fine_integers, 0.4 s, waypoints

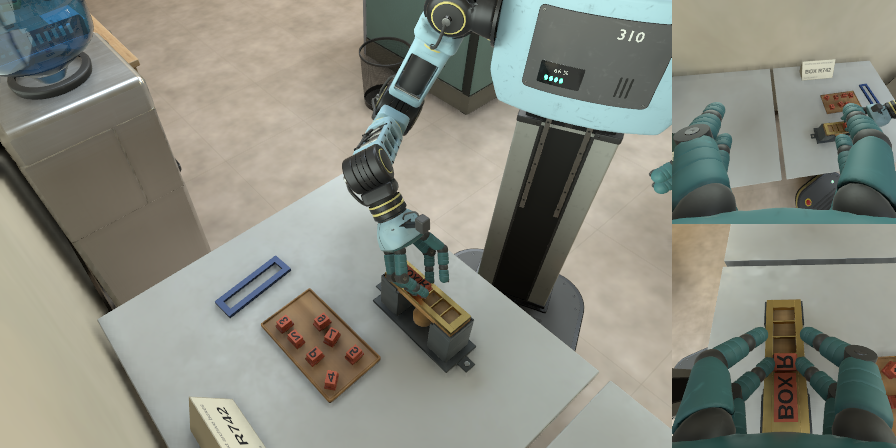R 417 -141 135, 30 63 -72, 90 -43 0, 31, tips 19 -23 131, 19 24 131, -19 19 132, -19 -17 132. L 449 158 472, 66 -44 -61, -54 -84 1, 112, tips 19 66 131, 19 -66 131, -19 -66 131, -19 66 131. Base. Camera 926 -16 882, -57 -33 -75, -44 89 -6
41742,-14054,13532,-21895,-13767,-8903,3050,1856,-2315,13111,1857,2356,13061,-1857,1912,13210,-1857,-1693,13187,44873,15827,47226,24986,-7297,12301,11170,1858,6612,13103,1857,-6615,13100,-1857,-6615,13100,-1857,6615,13100,0,0,0

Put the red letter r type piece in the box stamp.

41739,-14068,13134,-21899,-13773,-8910,3056,1856,-2299,13035,1857,2368,13058,-1857,1309,13109,-1857,-1394,13088,44870,15830,47226,24985,-7301,12313,11170,1858,6612,13103,1857,-6616,13100,-1857,-6616,13100,-1857,6615,13100,7,-1,3
